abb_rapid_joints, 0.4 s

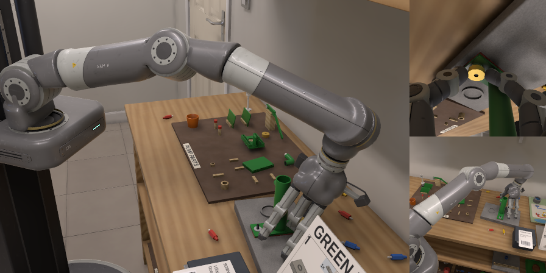R joints -8 70 -28 41 -3 109 63, 745 22 61, -27 13 -95, -34 -94 -4, 23, tips 0 -26 175, 30 112 167, 0 20 177, -30 111 168. Torso joints 740. Camera 818 -793 675, -31 83 -46, 94 35 0
MoveAbsJ [-8.2,70.1,-27.6,40.8,-3.3,109.4,63.3], vmax, fine, tool0;
g_MoveTo 22.6;
Set_thumb [0.0,-26.1,174.9];
Set_index [30.3,111.8,167.2];
Set_middle [0.0,19.8,176.6];
Set_ring [-30.3,110.7,168.3];
Set_torso [740.1];

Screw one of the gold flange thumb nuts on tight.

MoveAbsJ [-11.8,71.1,-25.3,38.0,-16.8,109.2,34.2], vmax, fine, tool0;
g_MoveTo 23.6;
Set_thumb [0.0,-26.7,175.1];
Set_index [30.3,118.3,162.2];
Set_middle [0.0,22.9,177.5];
Set_ring [-30.3,117.8,162.7];
